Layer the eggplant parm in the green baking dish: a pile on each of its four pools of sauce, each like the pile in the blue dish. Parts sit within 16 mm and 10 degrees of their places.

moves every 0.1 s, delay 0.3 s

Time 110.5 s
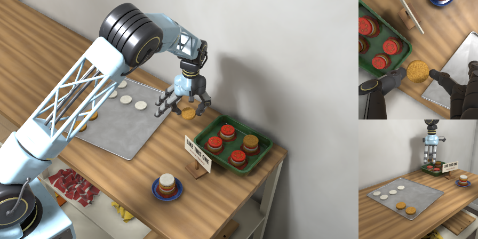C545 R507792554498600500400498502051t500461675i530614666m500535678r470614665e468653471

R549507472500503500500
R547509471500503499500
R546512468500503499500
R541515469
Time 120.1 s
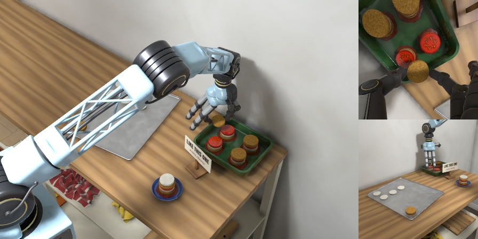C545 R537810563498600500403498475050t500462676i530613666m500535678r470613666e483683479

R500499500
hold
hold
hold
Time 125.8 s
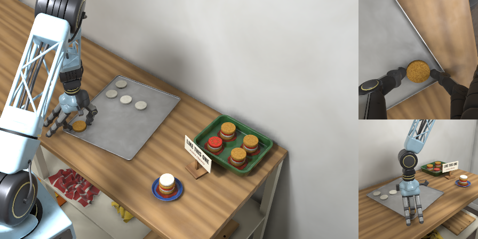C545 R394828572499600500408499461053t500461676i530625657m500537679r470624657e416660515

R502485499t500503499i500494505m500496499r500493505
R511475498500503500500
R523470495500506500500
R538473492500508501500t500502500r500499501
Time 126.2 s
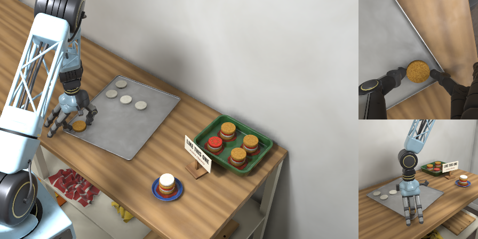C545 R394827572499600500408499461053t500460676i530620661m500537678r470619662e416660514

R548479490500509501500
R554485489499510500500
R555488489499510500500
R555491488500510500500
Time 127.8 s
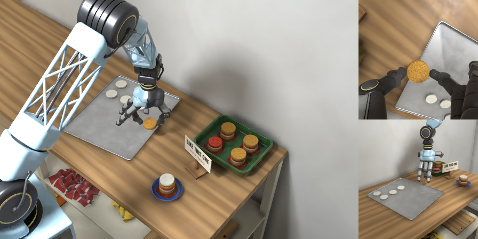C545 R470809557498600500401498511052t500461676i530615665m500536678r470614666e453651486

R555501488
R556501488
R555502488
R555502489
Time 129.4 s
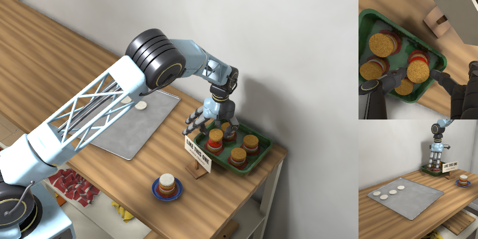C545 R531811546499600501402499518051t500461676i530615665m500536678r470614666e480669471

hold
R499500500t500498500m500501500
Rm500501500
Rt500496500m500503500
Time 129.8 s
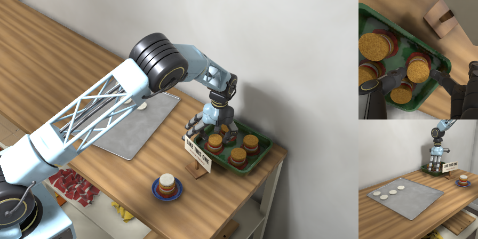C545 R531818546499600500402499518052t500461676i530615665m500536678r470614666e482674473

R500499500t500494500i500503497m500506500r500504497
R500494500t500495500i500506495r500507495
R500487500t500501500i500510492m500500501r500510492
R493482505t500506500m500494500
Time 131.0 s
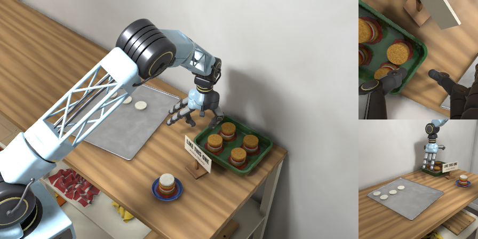C545 R515809557499600500401499515047t500463676i530623658m500533678r470624658e473666479

R453502536500497501500t500503499i500499500m500496499r500501499
R454504536500497500500t500501500i500501499m500502500
R454505536500497500500m500501500
R454506536500497500500r500502498
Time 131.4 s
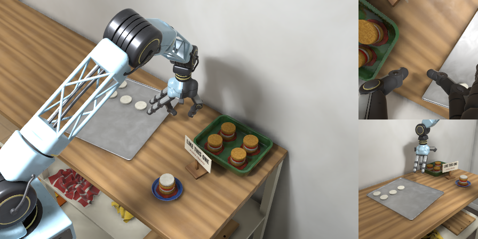C545 R496808572499600500401499511041t500466676i530624658m500530678r470624658e465665489

R455507535i500505496
R455511535501498500500e475513528
R455514535501497500500i500502498
R461516531500497500500
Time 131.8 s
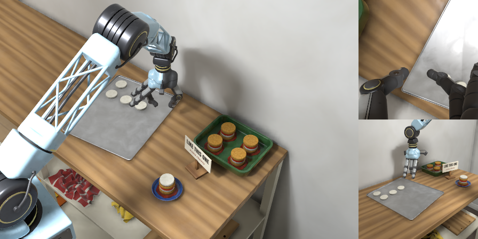C545 R477810586499600500400499507041t500466675i530622660m500530678r470623659e456669499

R469516524500498500500
R482512514
R492505506r500503497
hold
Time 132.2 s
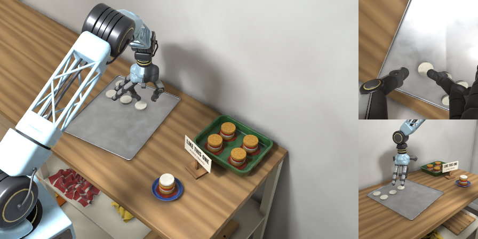C545 R459816600499600500400499503041t500466675i530625657m500530678r470623659e446675510

hold
R499511500
R498522500t500501500m500499500r500502498
R499523500t500504500m500496500
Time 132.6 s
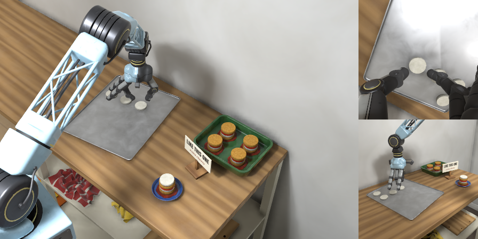C545 R455819604499600500400499503041t500466675i530625657m500530678r470623659e444678514

R500514500t500508500
R500505500t500504500m500496500
Rt500504500m500496500
Rt500504500
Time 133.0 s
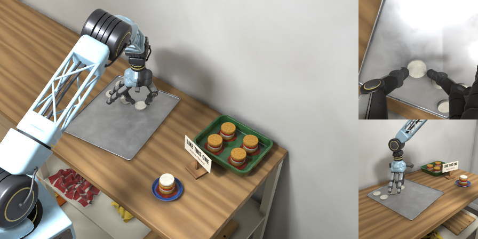C545 R454825604499600500400499503039t500468675i530625657m500529678r470622660e444682515

Rm500496500
Rt500499500m500499500
Rt500501500i500497503m500495499r500502498
Rt500502499i500493506m500494498r500498502
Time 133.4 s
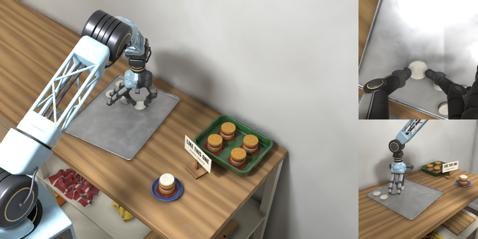C545 R454826604499600500400499503030t500473675i530625657m500526678r470621660e444683516

Ri500493506r500495504
R500500500i500492506r500494504
R500494500i500492506r500495504
R501485499i500492506r500494504
R509472495i500492505r500493504
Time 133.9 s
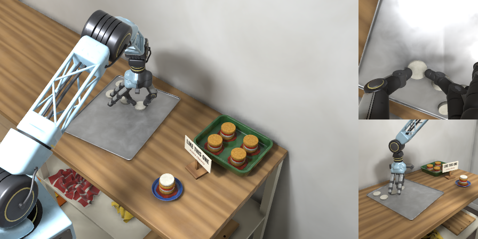C545 R454826604499600500400499503028t500474675i530619662m500525678r470619662e444683516

R518464489i500495503r500496502
R531467482i500497502r500495503
R541474478i500496502r500494503
R547482475
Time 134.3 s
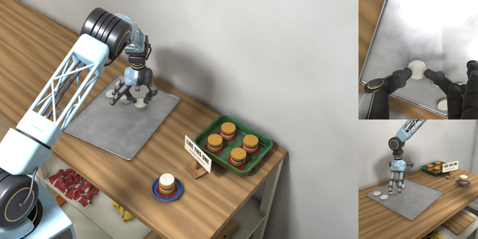C545 R455821604499600500400499503027t500474675i530610669m500524677r470610668e444679514

R548486473
R549489472
R549490473
R549493473
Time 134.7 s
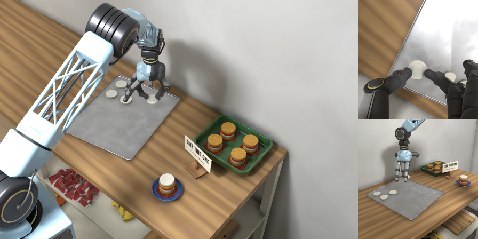C545 R470810596499600500400499503027t500474675i530604672m500524677r470603672e451671504

R549495473
R550496473
R550497473
R549498472
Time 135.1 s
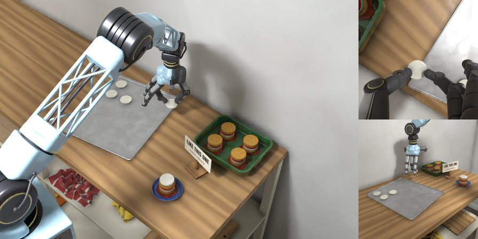C545 R490806585499600500400499503027t500474675i530604672m500524677r470603672e461669495

R549498472
R549498472
R550499473
R550500473
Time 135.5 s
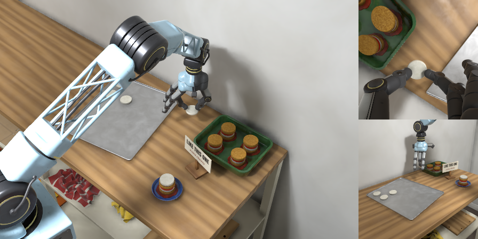C545 R510804574498600500400498503027t500474675i530604672m500524677r470603672e470671487

R550501473
R549501473
R549502472
R549502473
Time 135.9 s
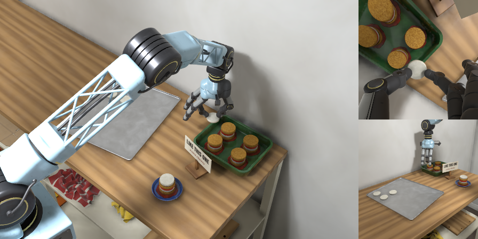C545 R531804563498600500400498503027t500474675i530604672m500524677r470603672e479675479

R548503474
R541504477
R532505482
R518503490
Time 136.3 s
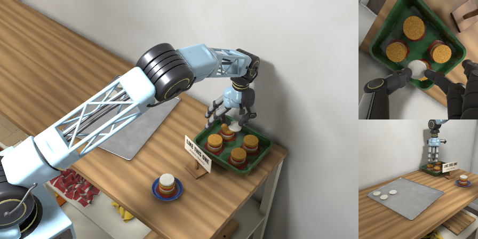C545 R551805552498600500400498503027t500474675i530604672m500524677r470603672e487683473

hold
hold
hold
R500511500
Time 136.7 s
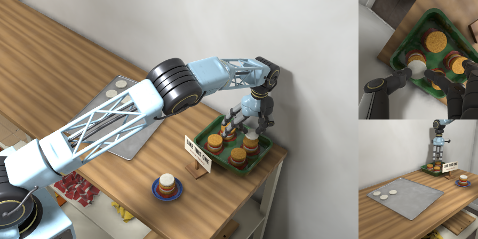C545 R565806545498600500400498503027t500474675i530604672m500524677r470603672e492690470

R500522501i500499500
R499521501t500499500i500505497m500499500r500506497
R499510501t500496500i500513491m500503500r500512492
Rt500493501i500516489m500507501r500516489
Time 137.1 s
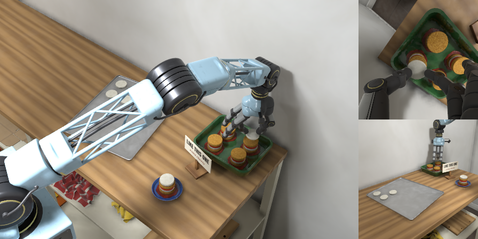C545 R565807545499600500400499503027t500474675i530604672m500524677r470603672e492691470

Ri500513491r500514490
Ri500508494
Ri500506495r500506496
R500498500r500504497
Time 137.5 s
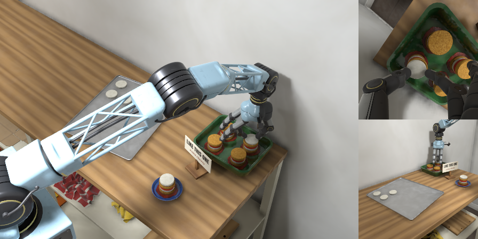C545 R565813545499600500400499503033t500471675i530614665m500526677r470613665e492694471

R500492500i500503498
R498486501
R488485506
R475489514500499500500
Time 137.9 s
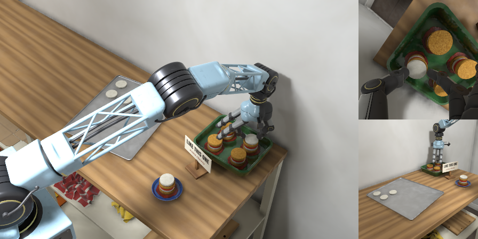C545 R565813545499600500400499503040t500467676i530623658m500530678r470624657e492694471

R461494522
R453496526
R449497527
R448498528
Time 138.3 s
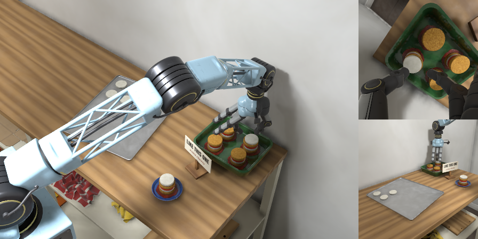C545 R560808548499600500400499502040t500467676i530625657m500530678r470625657e490688471

R449499529500499501500
R448500528
R449500528
R448500528500499500500
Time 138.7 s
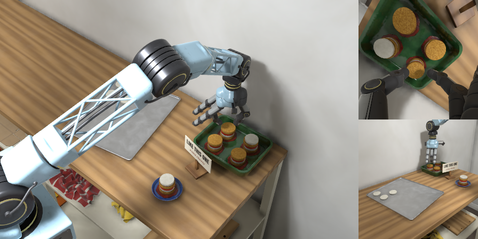C545 R540807558499600500400499502040t500467676i530625657m500530678r470625657e482679477

R449501528
R449501528
R449502528500499501500
R449502528
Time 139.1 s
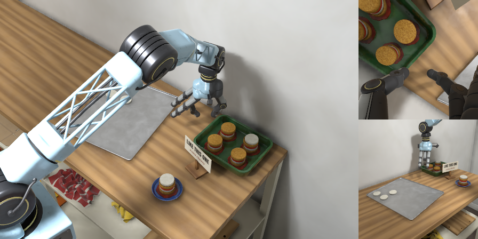C545 R519807570499600500400499501040t500467676i530625657m500530678r470625657e474674484

R449502528
R449502528
R449503528500499500500
R449504528
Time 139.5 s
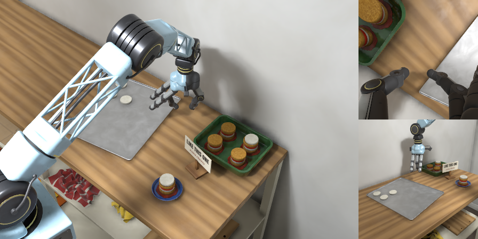C545 R498808581499600500400499499040t500467676i530625657m500530678r470625657e465672493

R449505528
R449506528
R449507528500499500500
R449509528
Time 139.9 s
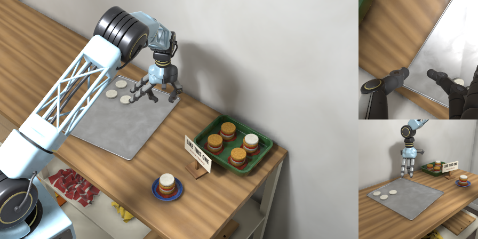C545 R477809592499600500400499499040t500467676i530625657m500530678r470625657e455671501

R450511527
R452513526
R459515522501499501500
R469514517
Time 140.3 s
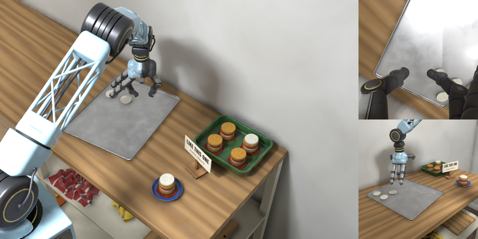C545 R456812603499600499400499498040t500467676i530625657m500530678r470625657e445675511

R484509509
hold
hold
hold
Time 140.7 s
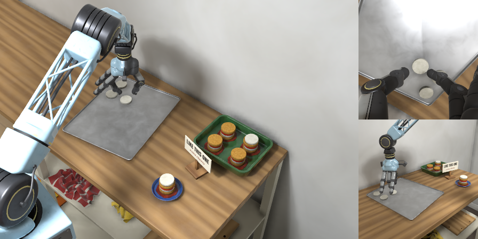C545 R439818612499600500400499497040t500467676i530625657m500530678r470625657e436681519

hold
R499512500
R499522500t500502500m500498500
R499524500t500505500m500495500
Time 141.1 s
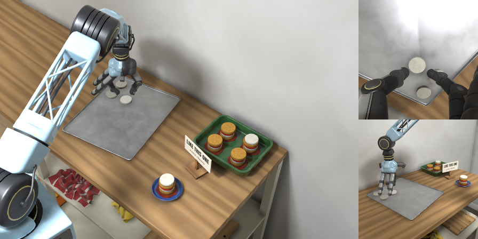C545 R438819613498600500400498497040t500467676i530625657m500530678r470625657e436681519

R500514500t500505500m500495500
R500505499t500505500m500495500
R500503499t500505500m500495500
Rt500501500m500498500
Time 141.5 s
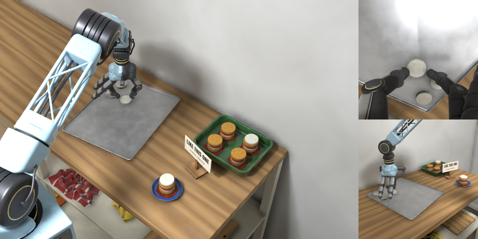C545 R437825613498600500400498497037t500469676i530625657m500529678r470625657e436686521

Rt500503499i500498502m500494498r500498502
Rt500503499i500494505m500493498r500494505
Ri500492507r500492507
R500501499i500492506r500492506
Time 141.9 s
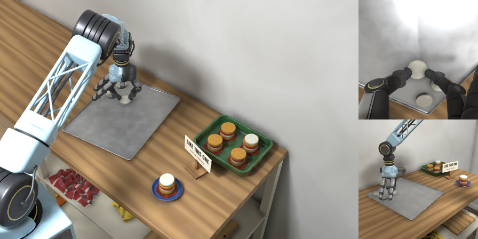C545 R437826613499600500400499497028t500473676i530625657m500525678r470625657e436686521

R500494499i500493506r500492506
R502484499
R512471497500501500500i500494504r500493505
R525465493i500497502
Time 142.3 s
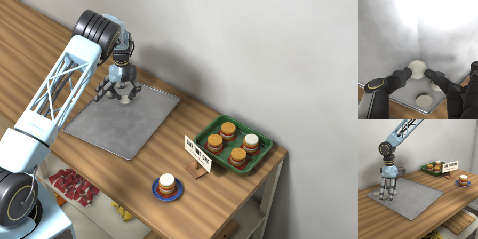C545 R437826613499600500400499497028t500473675i530616664m500524678r470616664e436686521

R539469488500502500500
R548475484i500497502
R553482480499502500500
R554486478499502500500
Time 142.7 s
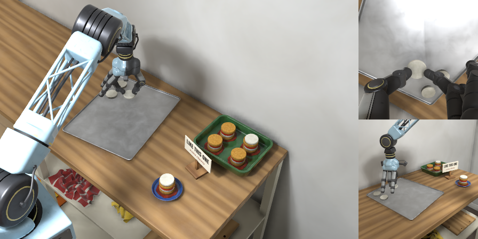C545 R444815611499600500400499498027t500473676i530610668m500523678r470609670e438680518

R553490476500503500500e522492481
R553491474500503500500
R552492472500503500500
R551495471
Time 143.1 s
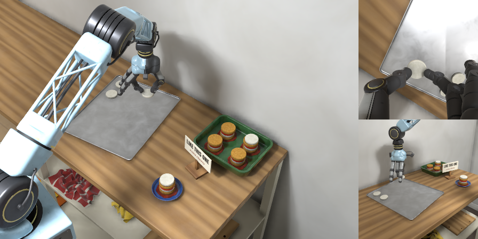C545 R465808604499600500400499501027t500473676i530608670m500523678r470608670e447675510

R550496469500502500500
R549496467499503500500
R548496465499503499500
R547498464500503499500
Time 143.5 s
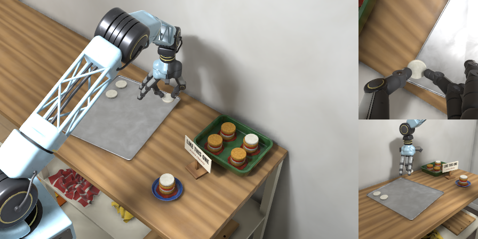C545 R486805593498600500400498504027t500473676i530608670m500523678r470608670e457673501

R545499462500503500500
R545498461500503500500
R544499460500502500500
R542499459500502500500
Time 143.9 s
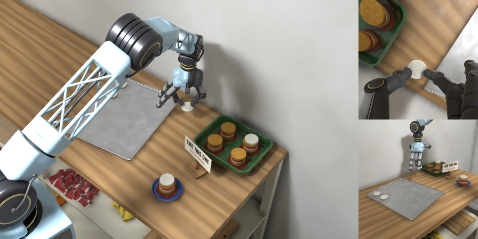C545 R506804579499600500400499509027t500473676i530608670m500523678r470608670e466671492

R541500457500503500500
R540501456
R538502454499502500500
R536502453499502500500
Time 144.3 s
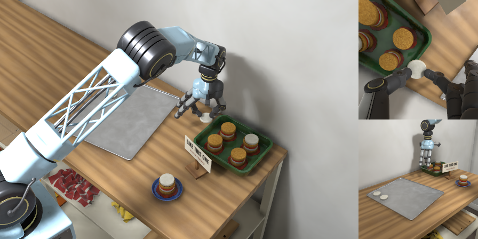C545 R524804562498600500401498512027t500473676i530608670m500523678r470608670e474670481

R535502453500503499500
R534503453
R530504459500502500500
R524504469
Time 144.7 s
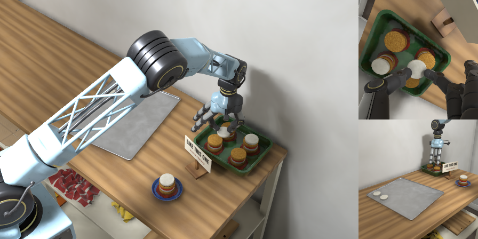C545 R539805544498600500401498515027t500473676i530608670m500523678r470608670e481670470

R513503484
R504500494
R500499500
hold
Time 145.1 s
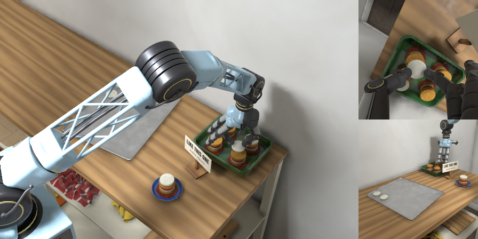C545 R551806529498600501402498517027t500473676i530608670m500523678r470608670e487670460

R500502500
R500512500
R500521500m500495498
R501520500t500501500i500504497m500498499r500504497
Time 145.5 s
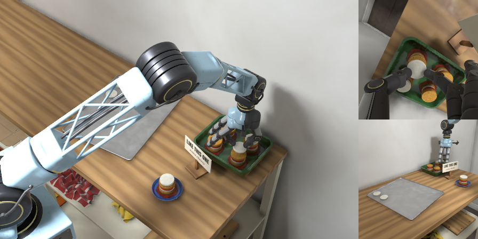C545 R551806529499600500402499517027t500473676i530608670m500523678r470608670e487670459

R501510500t500497500i500511492m500504500r500511492
Rt500494500i500516488m500508500r500513491
R499499500t500494500i500513490r500513490
hold
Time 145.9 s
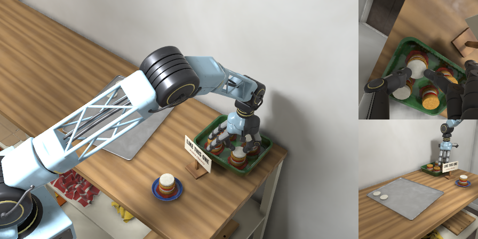C545 R551813529498600500402498517027t500473676i530609669m500523678r470610669e489674461

hold
R500493500i500501499
R499486502r500502498
R493485511i500501499
